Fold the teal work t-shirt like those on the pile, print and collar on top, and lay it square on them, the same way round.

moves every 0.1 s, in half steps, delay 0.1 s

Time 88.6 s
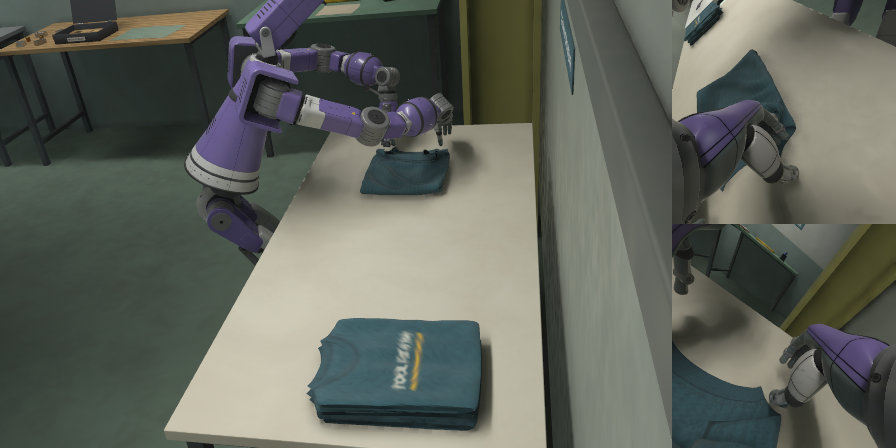C530 R560752830504598520520480596046t515517624i521577625m504577625r487577622e500703751 L512752842505597526520474595045t515483624i521423625m504423626r487423621e460687895

R506472468496500500500 L507472481
R505474460495500502500e507482466 L506474477
R504476453e506484459 L507476470
R504480449497500503500 L510478465
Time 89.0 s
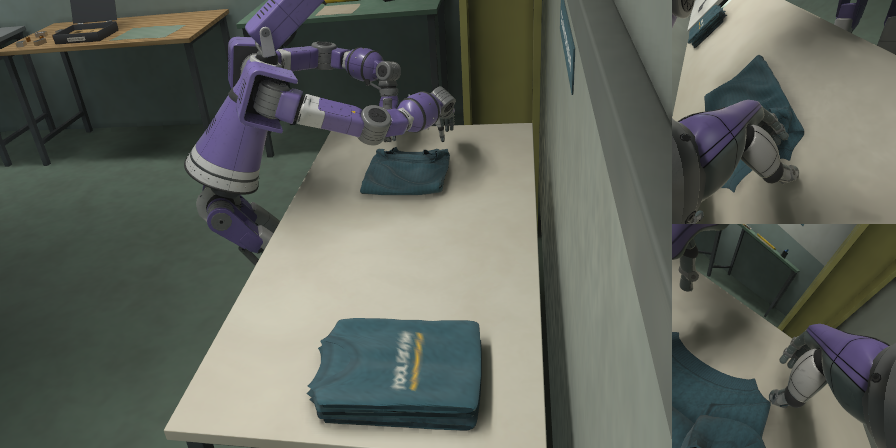C530 R562746823504599516520483596046t515517624i521577625m504577625r487577622e501699743 L513747838505597526520474595045t515483624i521423625m504423626r487423621e463685892

R501482445495500502500 L511482463
R501482441495500502500 L512484459
R500486438496500500500 L513486458
R499488436495500502500 L514488456
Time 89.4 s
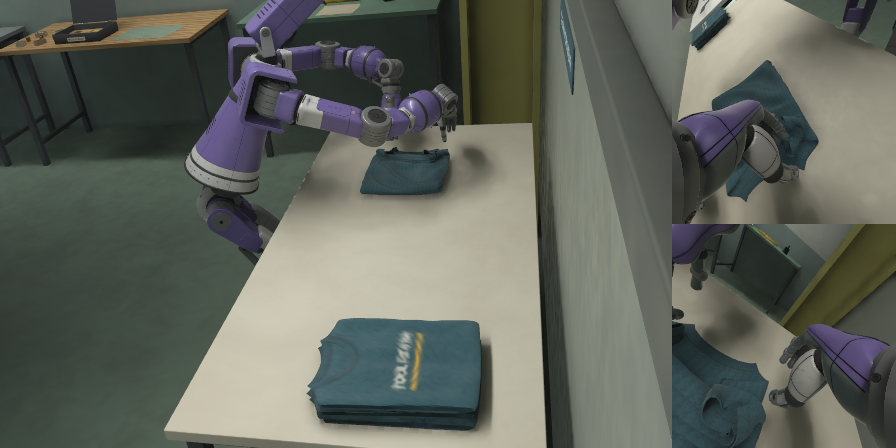C530 R562743811503599513521487597046t515517624i521577625m504577625r487577622e501698734 L515743830505597526520474595045t515483624i521423625m504423626r487423621e468684887

R498490437495500502500 L512492455
R498492437495500502500 L513494453e524492467
R496494437495500502500 L513496453
R495494434495500502500e492488456 L515498454
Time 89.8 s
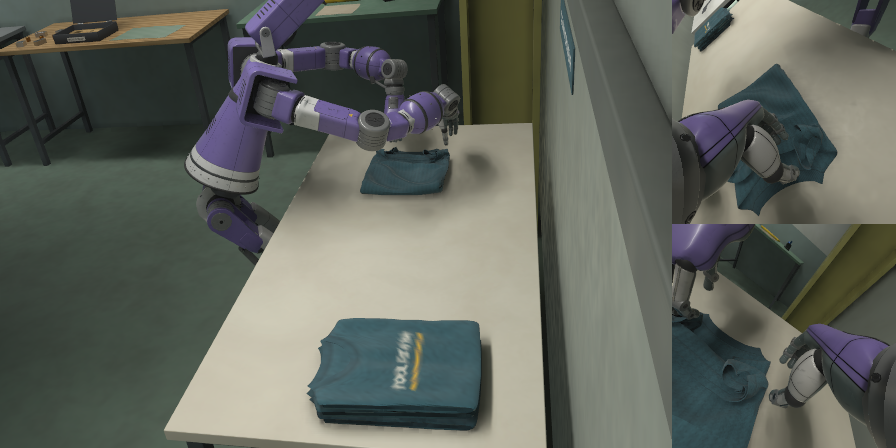C530 R561741798502600510521490597046t515517624i521577625m504577625r487577622e499697725 L518741820505597526520474595045t515483624i521423625m504423626r487423621e473683880

R496496437495500502500 L514502456
R497496439495500502500 L516506457
R496498441495500502500 L515508458
R496498443495500502500 L514510460
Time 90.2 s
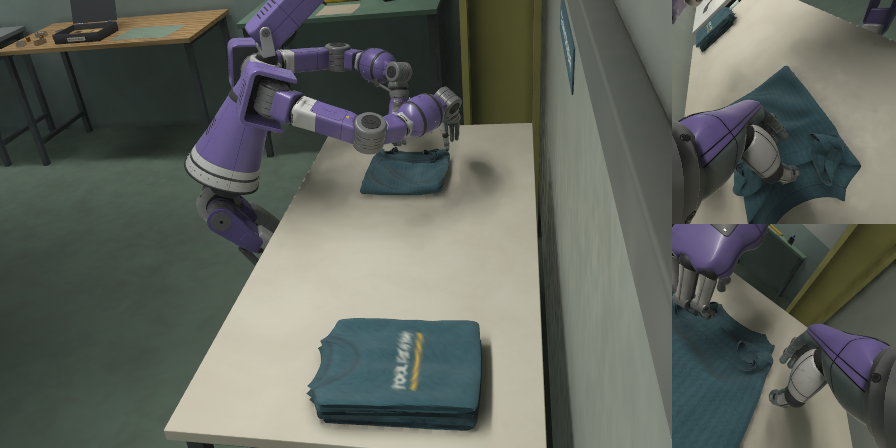C530 R561740785501600506521494598046t515517624i521577625m504577625r487577622e496695716 L521742811505597526520474594045t515483624i521423625m504423626r487423621e477684872

R495498445495500502500 L514512465
R496498452495500502500 L514514469
R498500453 L513516471
R498500457496498500500 L513518477
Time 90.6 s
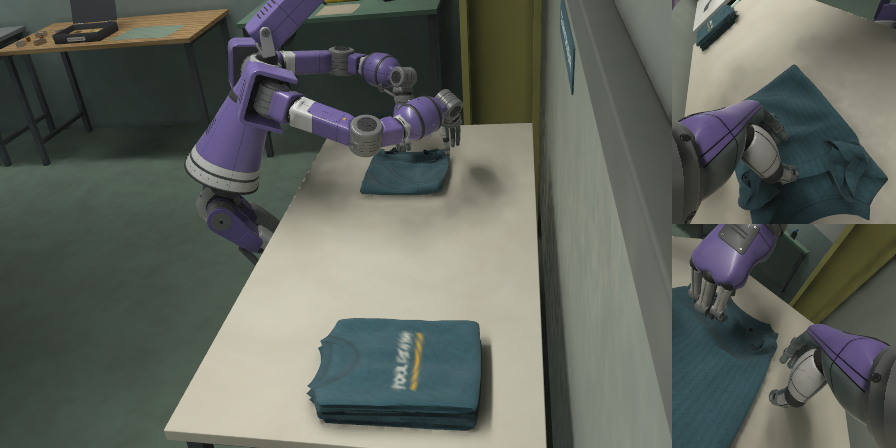C530 R560739774500600502521498598046t515517624i521577625m504577625r487577622e494694711 L524744803505597526520474595045t515483624i521423625m504423626r487423621e479685864

R496500461 L512518484
R496498470497500501500 L510516487
R498500481 L506510492
L502504496
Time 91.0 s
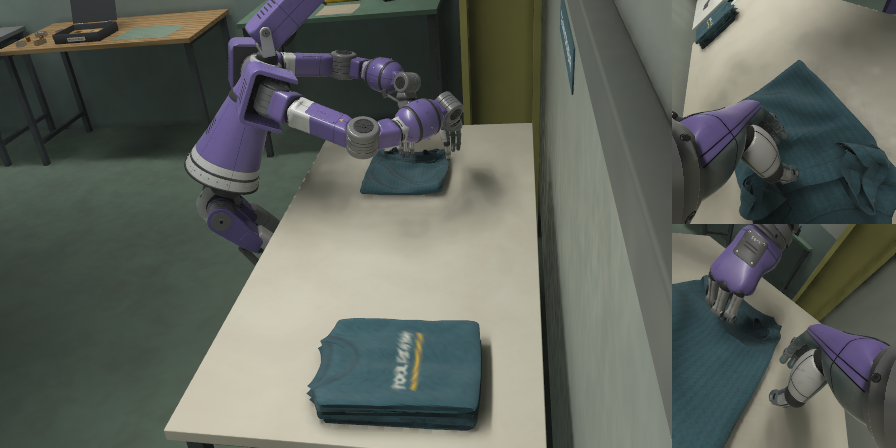C530 R559739766500600500521500598046t515517624i521577625m504577625r487577622e492694708 L526748800505597526520474595045t515483624i521423625m504423626r487423621e480687860

hold
hold
L499508502
L499514502
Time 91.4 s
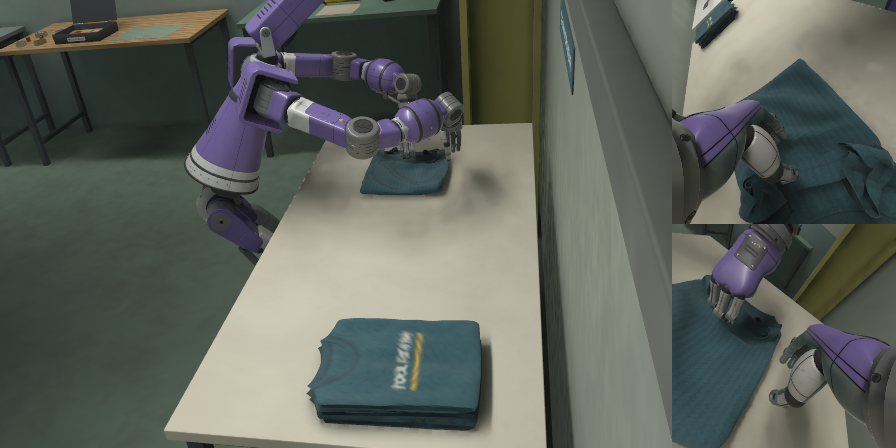C530 R559739766500600500521500598046t515517624i521577625m504577625r487577622e492694708 L527748800505597526520474595045t515483624i521423625m504423626r487423621e480688860

L498520504
L497522505
L496524509e496506509
L498522514
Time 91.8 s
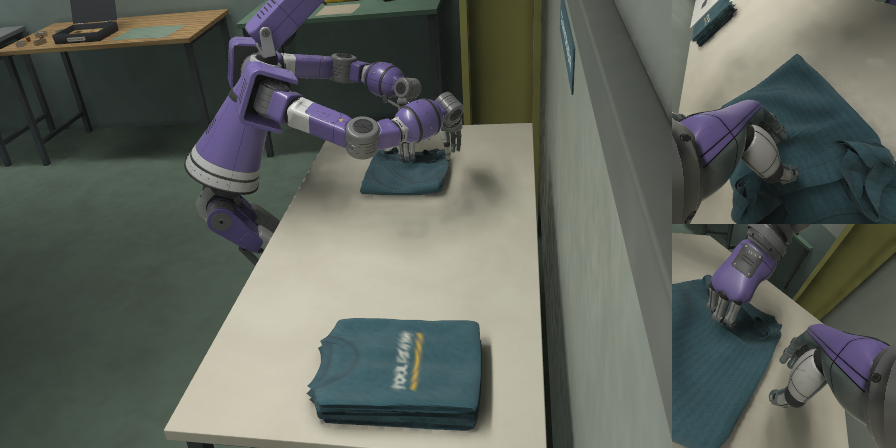C530 R559739766500600500521500598046t515517624i521577625m504577625r487577622e492694708 L526753801505597526520474595045t515483624i521423625m504423626r487423621e479690861

L500514515
L500508515
L501504516
L504502520
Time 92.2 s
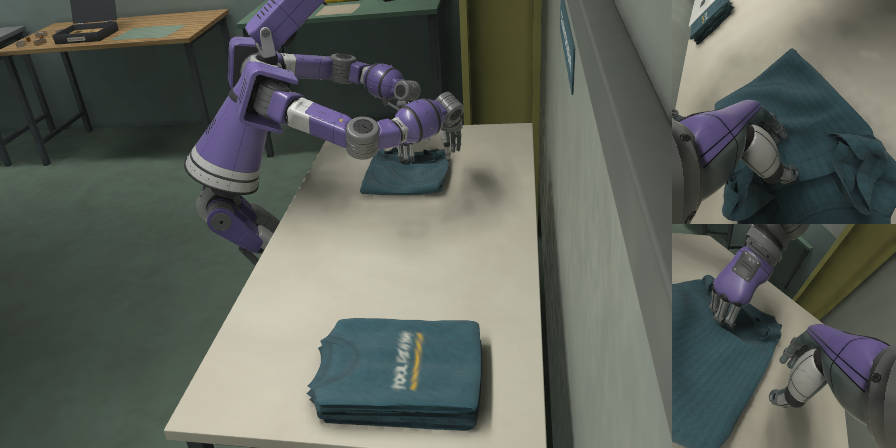C530 R559739766500600500521500598046t515517624i521577625m504577625r487577622e492694708 L526755804505597526520474595045t515483624i521423625m504423626r487423621e479690863

L504500520
L504500520
L504502520
L504502520
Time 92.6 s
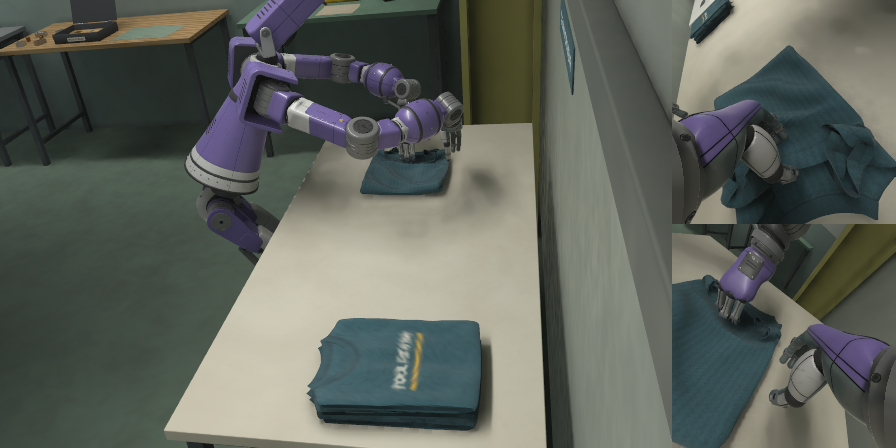C530 R559739766500600500521500598046t515517624i521577625m504577625r487577622e492694708 L527755808505597525520474595045t515483624i521423625m504423626r487423621e478691865

L504502520
L504500520
L504500520
L503500521
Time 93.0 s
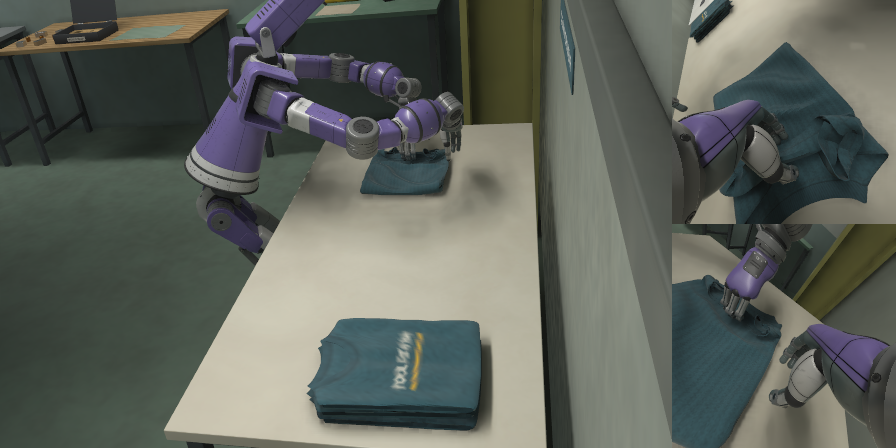C530 R559739766500600500521500598046t515517624i521577625m504577625r487577622e492694708 L528755813505597526520474594045t515483624i521423625m504423626r487423621e477691867

L504502520
L504502520
L504500520
L504500520
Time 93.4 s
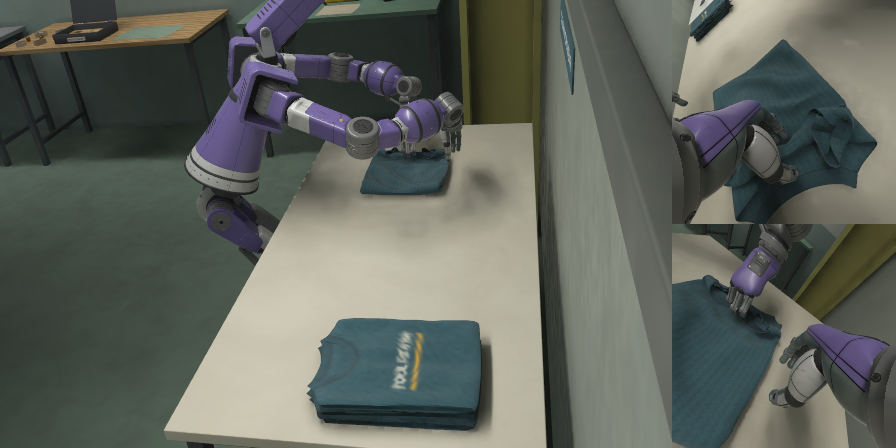C530 R559739766500600500521500598046t515517624i521577625m504577625r487577622e492694708 L529756817505597525520474595045t515483624i521423625m504423626r487423621e476691869

L504500520
L504502520
L503502521
L503502521
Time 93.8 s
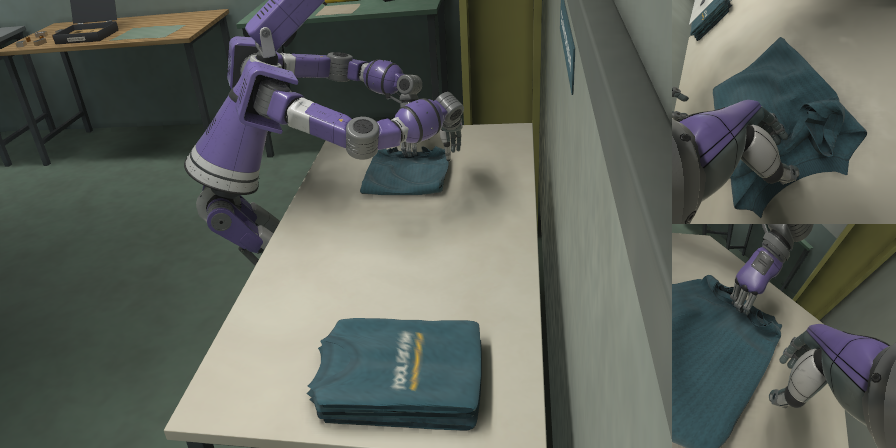C530 R559739766500600500521500598046t515517624i521577625m504577625r487577622e492694708 L529756821505597525520474595045t515483624i521424625m504423626r487423621e476691871

L505502522e496492509
L505502522
L505500522
L503502521
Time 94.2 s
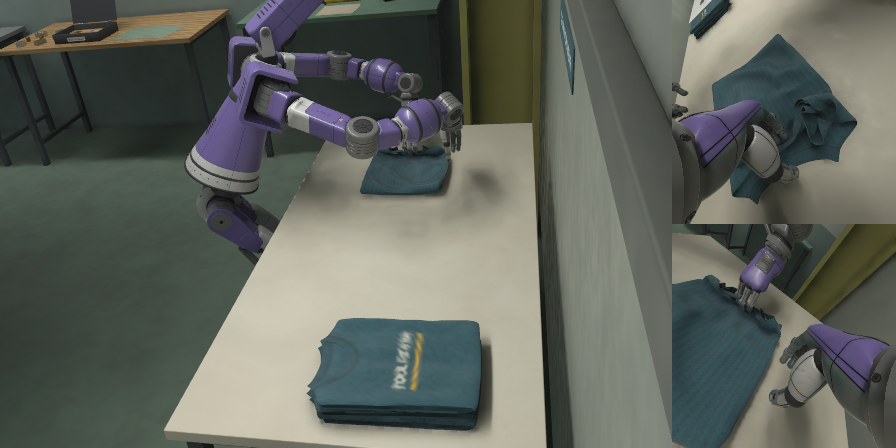C530 R559739766500600500521500598046t515517624i521577625m504577625r487577622e492694708 L530756825505597526520474595045t515483624i521424625m504423626r487423621e475690873

L505500522
L505502522
L505502522
L505502522
